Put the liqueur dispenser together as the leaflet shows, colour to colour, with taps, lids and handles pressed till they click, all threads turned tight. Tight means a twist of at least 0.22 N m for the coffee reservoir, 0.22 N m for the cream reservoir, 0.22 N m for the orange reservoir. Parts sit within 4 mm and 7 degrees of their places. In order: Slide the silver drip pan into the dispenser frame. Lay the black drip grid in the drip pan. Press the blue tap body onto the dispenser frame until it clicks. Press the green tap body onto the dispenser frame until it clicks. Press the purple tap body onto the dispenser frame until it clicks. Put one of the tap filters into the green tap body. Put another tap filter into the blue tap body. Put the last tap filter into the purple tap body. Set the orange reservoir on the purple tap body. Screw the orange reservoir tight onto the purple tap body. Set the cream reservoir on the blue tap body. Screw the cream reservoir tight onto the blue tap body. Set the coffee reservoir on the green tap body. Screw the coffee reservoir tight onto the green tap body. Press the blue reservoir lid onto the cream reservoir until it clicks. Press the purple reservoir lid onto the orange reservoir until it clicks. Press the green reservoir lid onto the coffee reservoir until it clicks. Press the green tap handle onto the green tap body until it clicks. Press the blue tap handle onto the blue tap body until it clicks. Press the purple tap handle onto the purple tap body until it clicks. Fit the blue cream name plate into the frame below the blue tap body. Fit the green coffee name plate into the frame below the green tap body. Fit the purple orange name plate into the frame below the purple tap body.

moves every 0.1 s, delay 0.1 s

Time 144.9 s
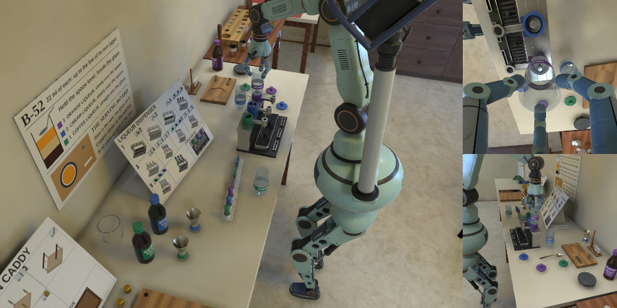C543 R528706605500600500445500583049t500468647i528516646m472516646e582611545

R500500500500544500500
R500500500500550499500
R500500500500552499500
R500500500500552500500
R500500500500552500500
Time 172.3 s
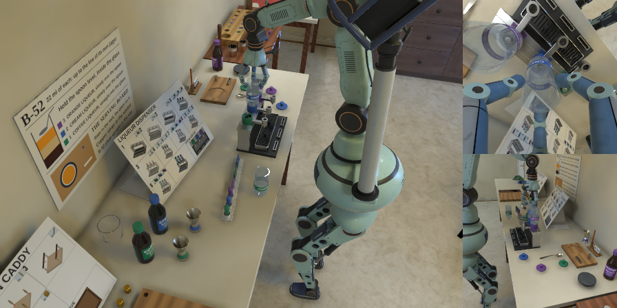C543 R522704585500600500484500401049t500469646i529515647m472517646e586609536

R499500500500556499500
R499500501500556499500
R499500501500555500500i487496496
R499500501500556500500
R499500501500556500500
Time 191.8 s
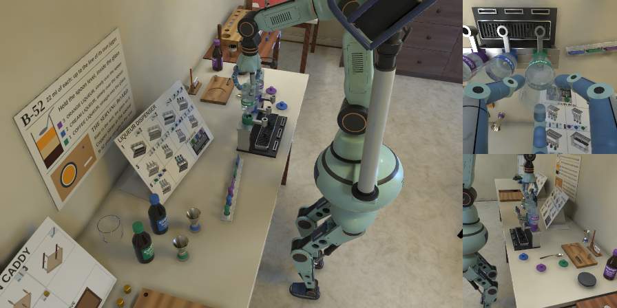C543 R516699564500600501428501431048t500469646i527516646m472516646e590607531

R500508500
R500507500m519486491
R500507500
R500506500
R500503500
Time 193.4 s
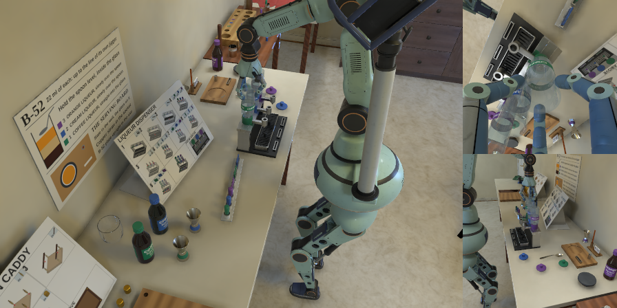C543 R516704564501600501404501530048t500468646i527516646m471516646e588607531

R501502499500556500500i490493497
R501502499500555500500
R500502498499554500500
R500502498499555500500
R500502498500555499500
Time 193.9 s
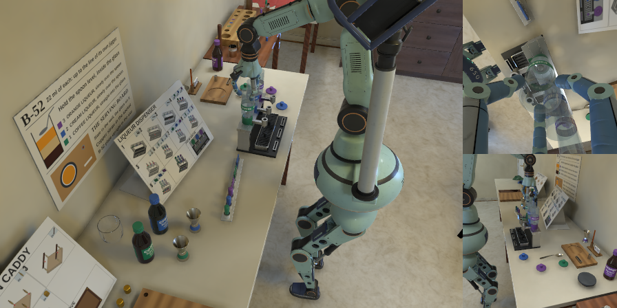C543 R515704564500600499476501597048t500469646i528516646m471517646e588607531

R499502498500554499500
R499502498500555500500
R499502499500556500500
R499502499499554500500
R499502499499555500500
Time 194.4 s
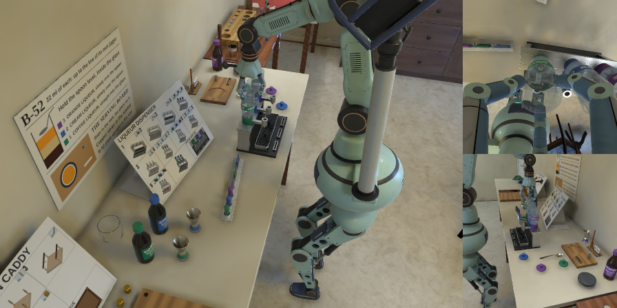C543 R515704564499600500570501572048t500469646i528517646m472517646e588607531

R499502499500555500500
R499502499500554499500
R499502499500545500500
R499502499500536500500
R499502499499520500500
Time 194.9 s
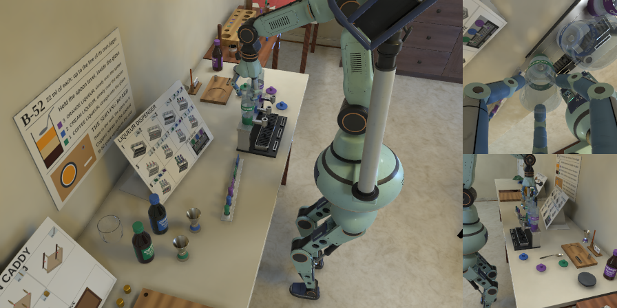C543 R515704564499600500599501489048t500469646i528516646m472517646e588607531

R499502499499507500500
R499502499500502500500
Ri488494497m511491496
hold
Rt500507498i491496497m509493497
Rt500502499i497498499m503497499
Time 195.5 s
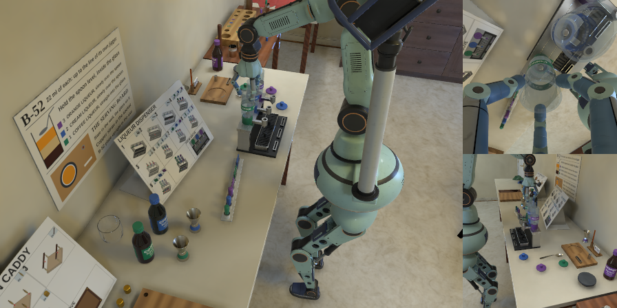C543 R515704564499600500597501477049t500469646i529517646m472517646e588607531

R499501499t500499500i501500500m499500500
R500499499500497500500t500497500i503501500m497501500
R500497499500493500500t500495500i504502500m495502500
R500496500500485499500t500493500i505503500m494502500
R501496500500476499500t500495500i503502500m497502500
R501497500500462500500i501501500
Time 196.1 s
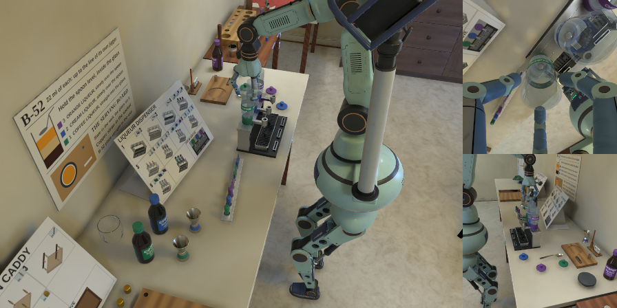C543 R515703564500600500600500493061t500462646i534519646m467519647e589607531

R500497500500451500500
R500498500500445500500
R500500500499444500500
R500500500499445500500
R500500501500445501500
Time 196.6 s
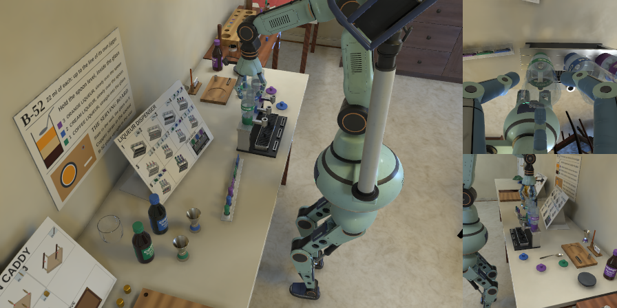C543 R515702564500600500565500576062t500461646i534520646m467520647e589607531

R500500500500444501500
R500500500500445500500
R500500500500444500500
R500500500500445500500
R500500500500445500500
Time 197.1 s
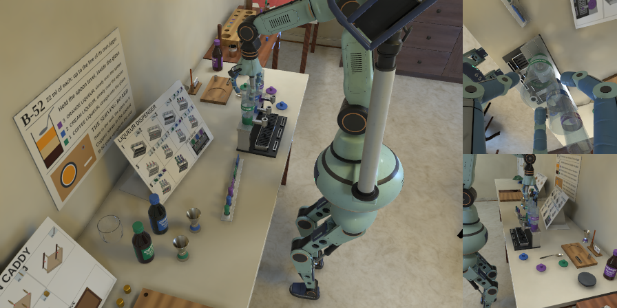C543 R515702564500600500467500594062t500461646i534520646m467520647e589607531

R500500500499444500500
R500500500499444500500
R500500500500444500500
R500500500500445500500
R500500500500445500500
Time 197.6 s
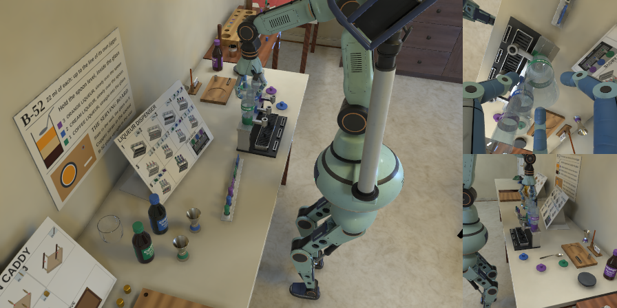C543 R515702564500600500402500519062t500461646i534520646m467520647e589607531

R500500500500444500500
R500500500500444500500
R500500500500444500500
R500500500500445500500
R500500500499444500500
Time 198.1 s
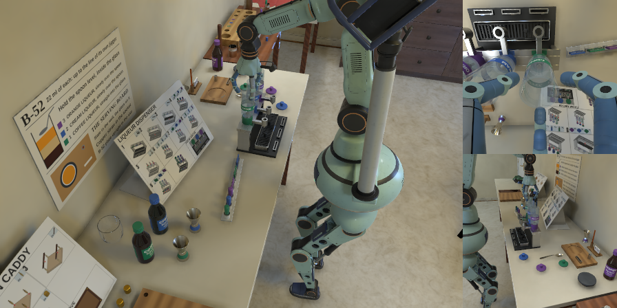C543 R515702564500600500434500425062t500461646i534520646m467520647e589607531

R500500500499444500500
R500501500500444501500
R500501500500444501500
R500502500500444500500
R500504500500446500500
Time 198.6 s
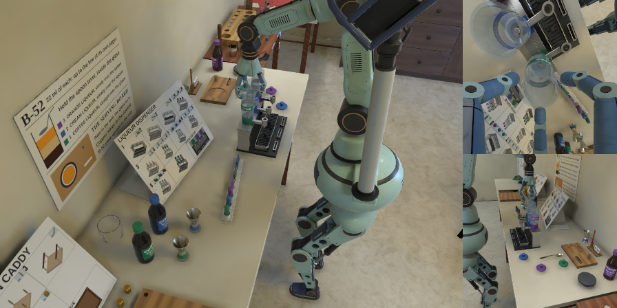C543 R515702564500600500532500405062t500461646i534520646m467520647e589607531

R500505500500455500500
R500505500500464501500
R500503500500479501500
hold
hold
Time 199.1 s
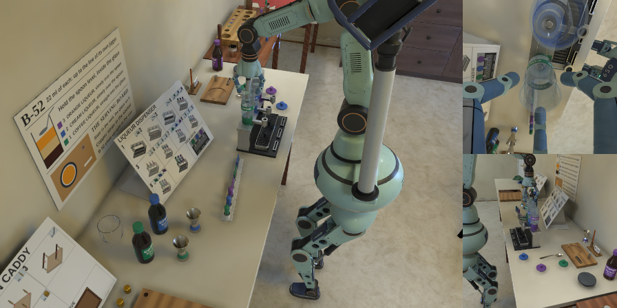C543 R515704564500600500582500443062t500461646i534520646m467520647e588607531

hold
Rt500504500i496498500m504497500
hold
Rt500505500i496498500m504497500
Rt500504500i496498500m504497500
Rt500504500i496498500m504497500
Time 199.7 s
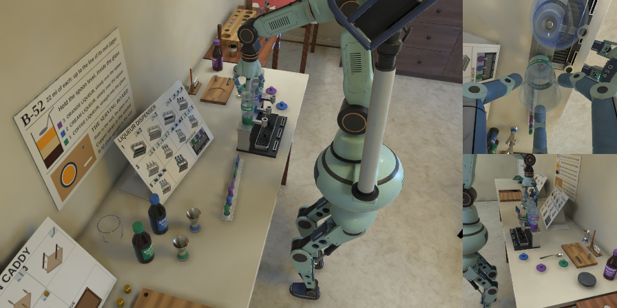C543 R515704564500600500582501443054t500465646i530518646m470517646e589607531

Rt500499500i496497500m504498500
Rt500502499i497498499m503499499
Rt500506499i493496498m507496498
Rt500510497i489494496m511494496
hold
R500500500500507500500
R500500500500520499500t500508498m510493496
R500500500500535499500
R500500500500547500500
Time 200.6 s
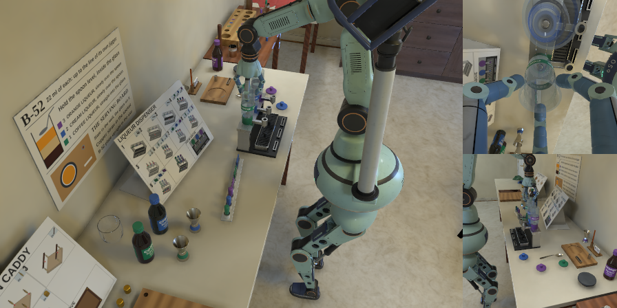C543 R515704564500600500574500432049t500468646i529516646m473516646e588607531

R501500500500553500500
R501500500500556500500
R500500500500557499500
R500500500500556499500
R500500500500556500500
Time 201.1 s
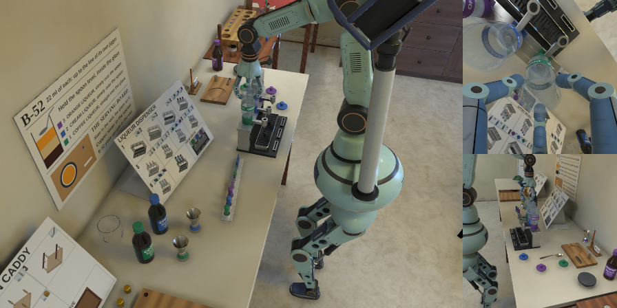C543 R515704564500600500486500401049t500467646i528516646m472516646e588607531

R501500499500556500500
R501500499500555500500
R500500499500556499500
R500500499500556500500
R500500499500555500500
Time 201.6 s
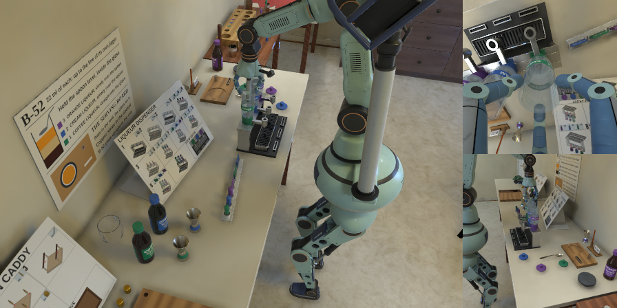C543 R515704564500600500407500463049t500467646i528516646m472516646e588607531

R501500499500556500500
R500500499500556500500
R500500499500556500500
R500500499500555500500
R500500499500555500500
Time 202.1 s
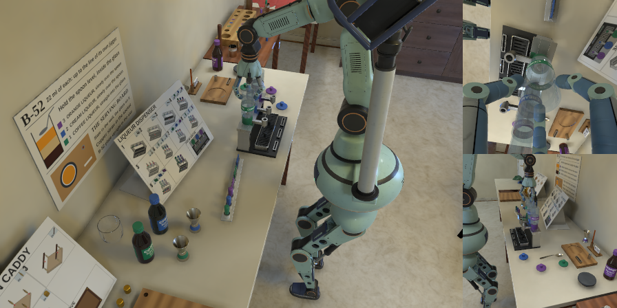C543 R515705564500600500421500561049t500468646i528517646m472516646e588607531

R500500499500555500500
R500500499500556500500
R500500499500556500500
R500500499500555500500
R499500500500556500500
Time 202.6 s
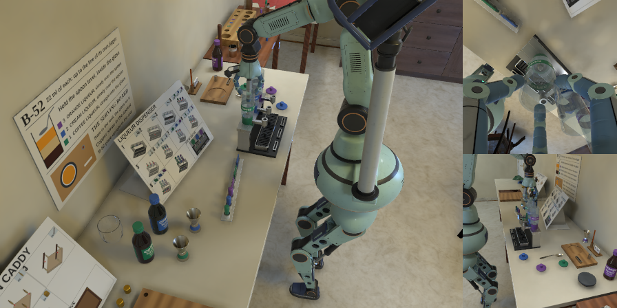C543 R516705564500600500513500599049t500468646i528517646m472516646e588607531

R499500500500557500500
R500500500500556500500
R500500500500555500500
R500500499500555499500
R500500499500551499500
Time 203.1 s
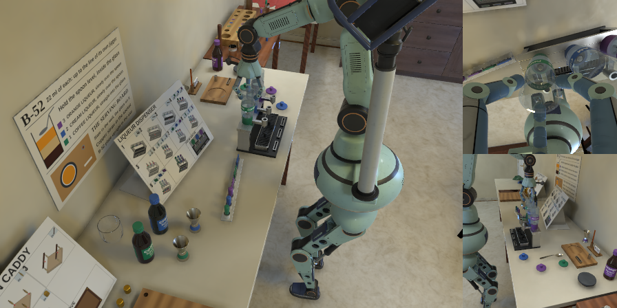C543 R515705564500600500592500540049t500468646i528517646m472516646e588607532

R500500500501541500500
R500500500501528500500
R500500500500514500500
hold
hold
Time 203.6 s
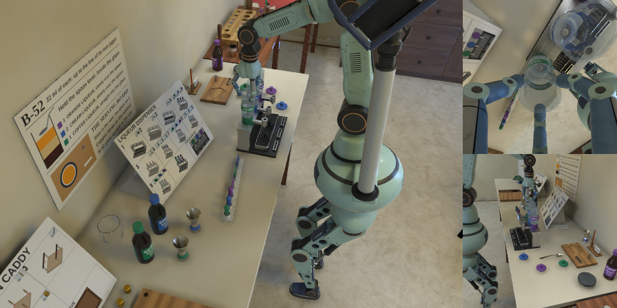C543 R515705564500600500597500476049t500468646i528516646m472516646e588607531

R500499500t500506499i492495498m508495498
R500499500500499500500t500502499i497498499m503498499
R500498500500497500500t500499500i501501500m499501500
R500496500500493500500t500497500i503502500m497502500
R500495500500485500500t500495500i504502500m496503500
R500496500500476500500
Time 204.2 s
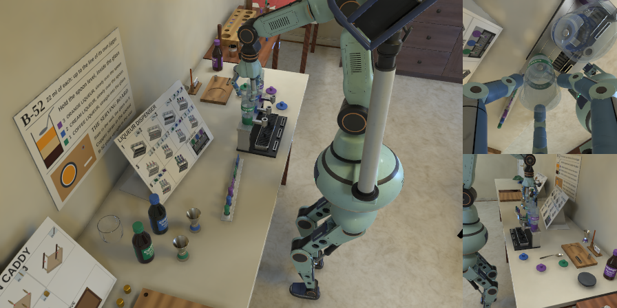C543 R515704564500600500598500480053t500466647i530518646m471517647e589607531

R500498500500462500500m497502500
R500498500500450500500m498501500
R500498500500446500500i501501500
R500499500500445500500
R500500500500444500500
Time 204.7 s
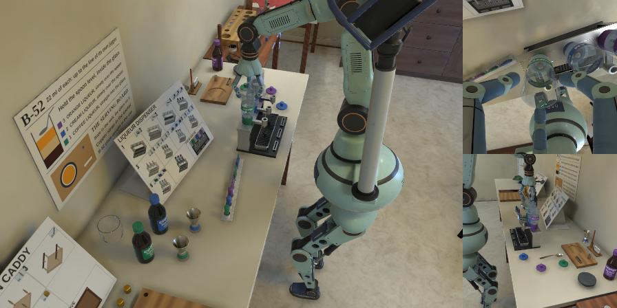C543 R515703564500600500585500552061t500462647i533519647m467520647e589607531

R500500500500444500500
R500500500499444500500
R500500500499445500500
R500500500500444501500
R500500500500445501500
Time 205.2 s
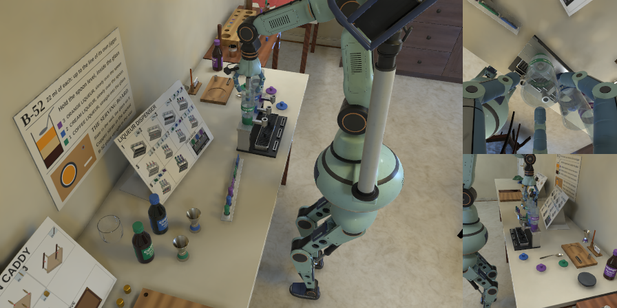C543 R516703564500600500497500600061t500462647i533520647m467520647e589607531

R500500500500445500500
R500500500500444500500
R499500500500444500500
R500500500500445500500
R500500500500444500500
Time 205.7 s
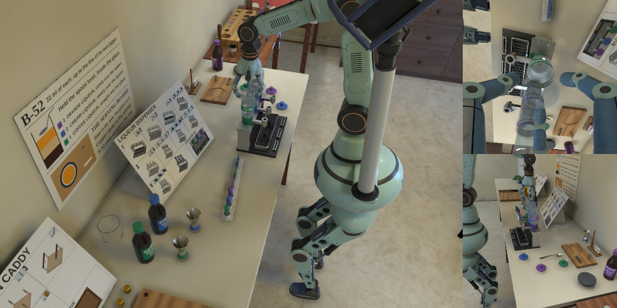C543 R515703564500600500413500549061t500462647i533520647m467520647e589607531

R500500500500444500500
R500500500500445500500
R500500500500444500500
R500500500500444500500
R500500500500445500500
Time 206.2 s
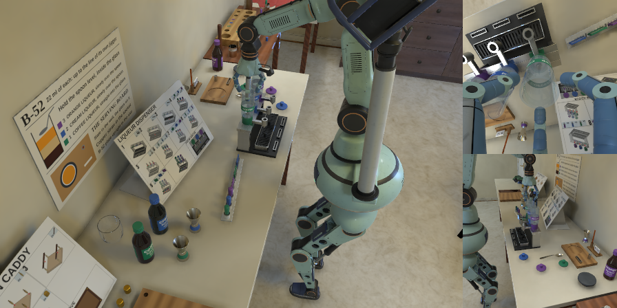C543 R515703564500600500414500449061t500462647i533520647m467520647e589607531

R500500500500445500500
R500500500500444500500
R500500500500445500500
R500501500500444500500
R500502500500444500500
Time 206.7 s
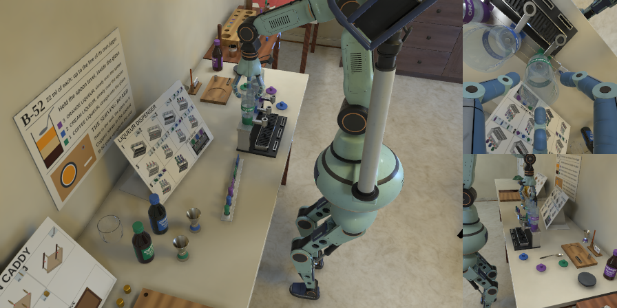C543 R515703564500600500501500400061t500462647i533520647m467520647e589607531

R500504500499446500500
R500505500499455500500
R500505500500464501500
R500503500500480501500
R500501500500493500500
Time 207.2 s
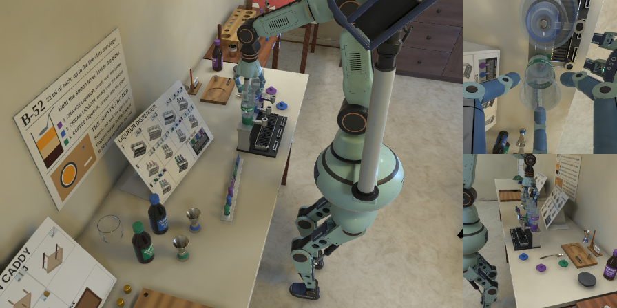C543 R515705564500600500579500438061t500462647i533520647m467520647e588607532

hold
R500500500
Rt500505500i496497500m504497500
hold
Rt500505500i496497500m504497500
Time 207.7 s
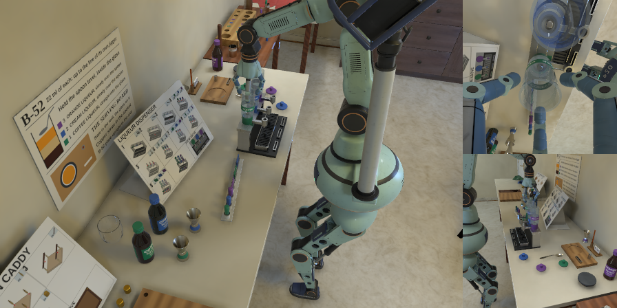C543 R515705564500600500582500443058t500464647i532519647m468519647e588607532

Rt500505500i496498500m504498500
Rt500501500i496498500m504498500
Rt500499500i501500500m504498500
Rt500504499i496498499m504498499
Rt500508498i492495498m507496498
R500500500500502500500t500511497i488493496m510494496
R500500500500514500500m510494496
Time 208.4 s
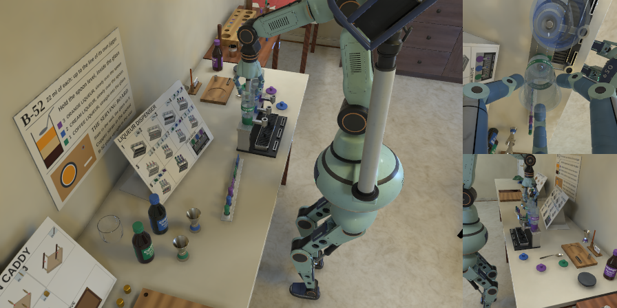C543 R515705564500600500582500443050t500467647i529517647m472516647e588607532

R500500500500528500500m510493496
R500500500500541500500
R500500500500550500500
R500500500500555499500
R500500500500556499500
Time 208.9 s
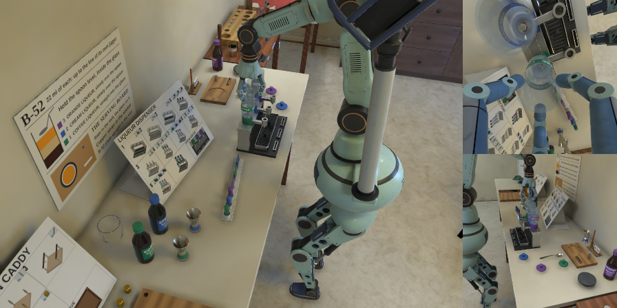C543 R515705564500600500528500404049t500468647i529516646m473516646e588607532

R500500499500556500500
R501500499500557500500
R501500500500556499500
R500500500500556499500
R500500499500555500500
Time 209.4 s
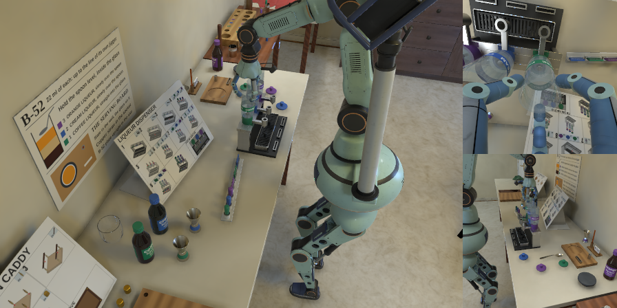C543 R515705564500600500431500428049t500467647i528516646m472516646e588608532

R500500499500556500500
R500500499500556500500
R500500499500555500500
R500500499500556500500
R500500499500556499500
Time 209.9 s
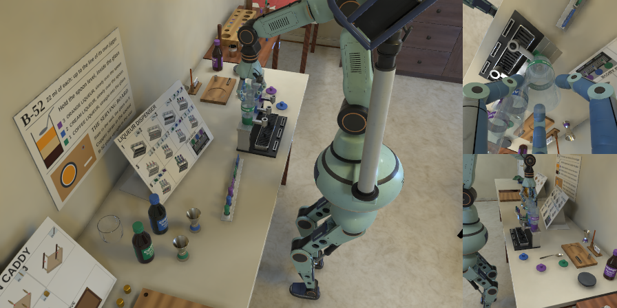C543 R515705564500600500403500524049t500467647i528516646m472516646e588607532

R500500499500556500500
R500500499500555500500
R500500499500555500500
R500500499500555500500
R500500499500556500500
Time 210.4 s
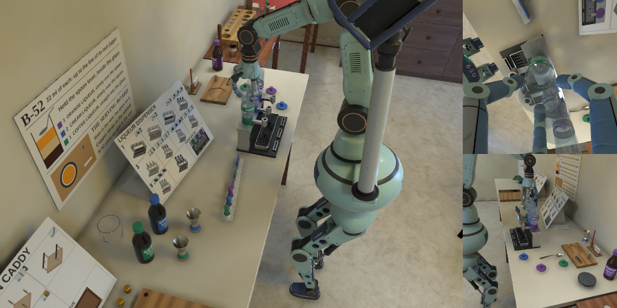C543 R515705564500600500471500596049t500468646i528517646m472516646e588608532

R500500500500556500500
R499500500500556500500
R499500500500556500500
R500500500500556500500
R500500499500555500500
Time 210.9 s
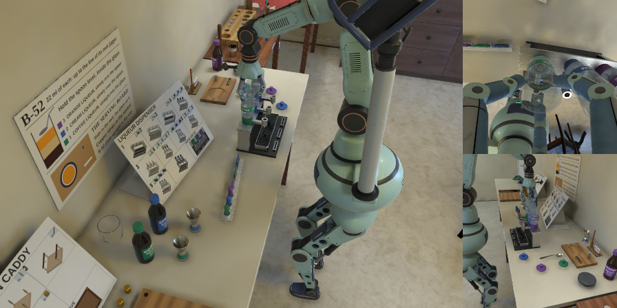C543 R515706564500600500568500573049t500468646i528517646m472516646e588608532

R500500499500556500500
R500500500500555499500
R500500500500546499500
R500500500500536500500
R500500500500520500500
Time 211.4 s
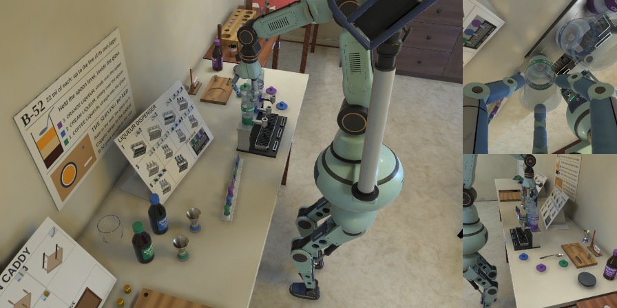C543 R515706564500600500599500487049t500468646i528516646m472516646e588608532

hold
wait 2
R500499500t500504499i495496499m505496499
Rt500501500i500499500m501500500
R500498500500497500500t500498500i502501500m498501500
R500496500500493500500t500496500i503502500m496502500
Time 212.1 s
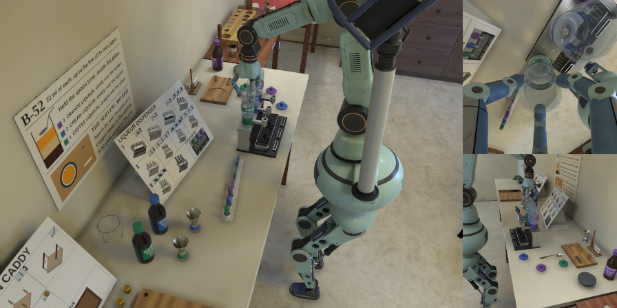C543 R515706564500600500597500476050t500467647i529517647m472517647e588608532

R500496500500485500500t500494500i505503500m495503500
R500497499500476500500
R500497500500464500500i502501500
R500497500500452500500t500499500
R500499500500447501500
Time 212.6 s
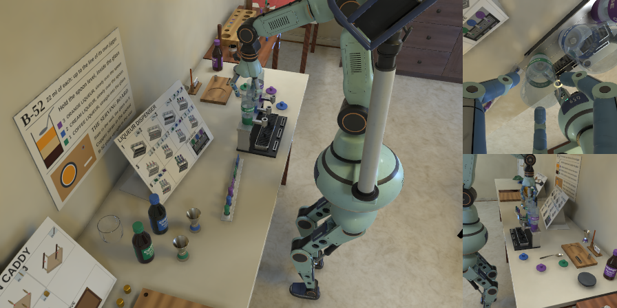C543 R515704564500600500599500513062t500461647i534519647m467520647e588607531

R500500500500446501500
R500500500500446500500
R500500500500446500500
R500500500499446500500
R500500500499446500500
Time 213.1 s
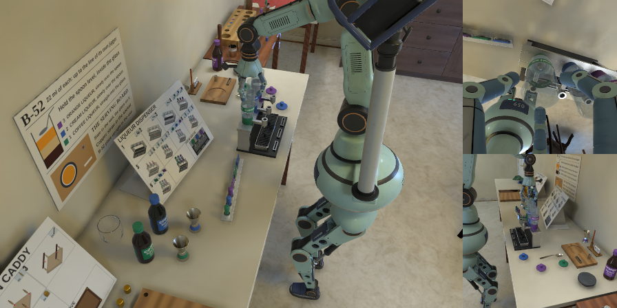C543 R515703564500600500541500591062t500461647i534519647m467520647e589607531

R500500500500446500500
R500500500500445500500
R500500500500445500500
R500500500500447501500
R500500500500446501500
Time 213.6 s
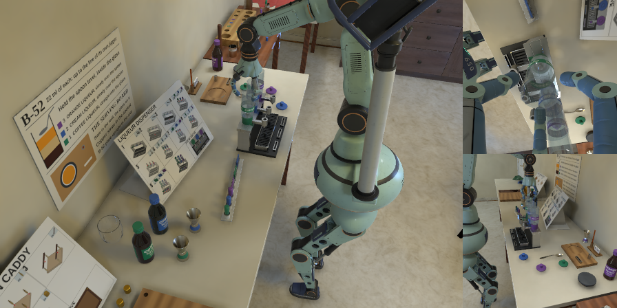C543 R515703564500600500444500583062t500461647i534519647m467520647e589607531

R500500500500446500500
R500500500500446500500
R500500500500445500500
R500500500500446500500
R500500500500446500500
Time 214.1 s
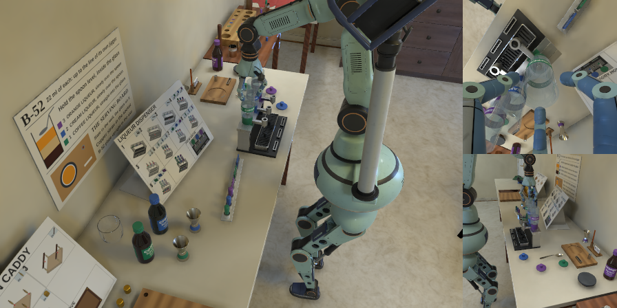C543 R515703564499600500400499497062t500461647i534519647m467520647e589607531

R500502500500445500500
R500504500500448500500
R500506500500455500500
R500505500500465500500
R500503500500480500500
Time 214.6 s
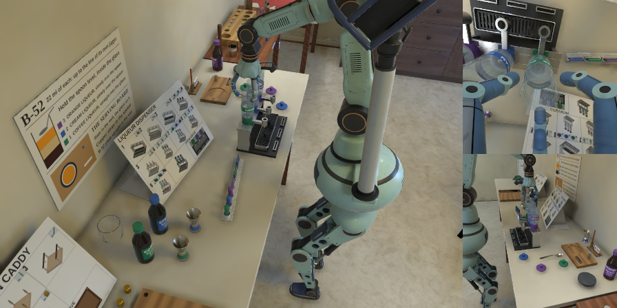C543 R515705564500600500445500417062t500461647i534519647m467520647e588607532

R500501500500493500500
hold
hold
Rt500505500i496498500m504497500
hold
Rt500506500i496498500m504497500
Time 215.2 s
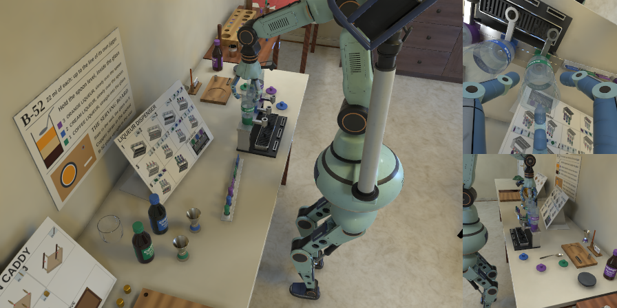C543 R515706564500600500461500408061t500462647i533519647m467519647e588608532

Rt500506500i496497500m504497500
Rt500501500i496497500m504498500
Ri496497500m505498500
Rt500504499i497498499m504498499
Rt500509497i493496497m507496497
Rt500512497i489494496m511494496
hold
R500500500500502500500i489494496m511493496
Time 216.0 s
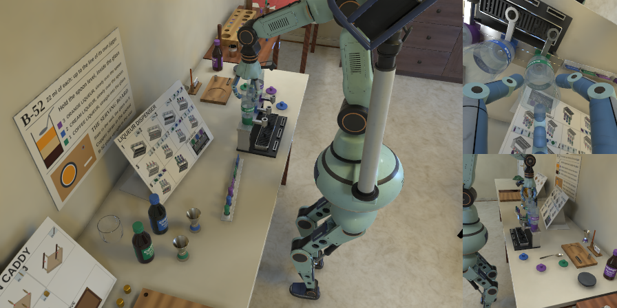C543 R515706564500600500461500408049t500467647i528516646m472516647e588608532

R500500500500513500500t500510497
R500500499500527500500
R500500499500540500500
R500500500500549500500
R500500500500553500500
